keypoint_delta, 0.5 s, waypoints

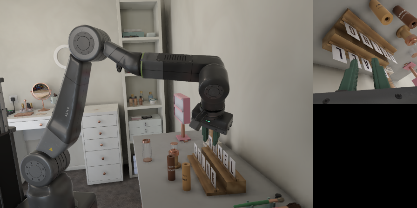R 163 257 696, 8 86 50, -80 -25 55, 22. Base. Camera 457, -1 19 98, 100 5 0

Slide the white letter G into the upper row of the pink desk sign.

R530544476486499509470517466 B500500500
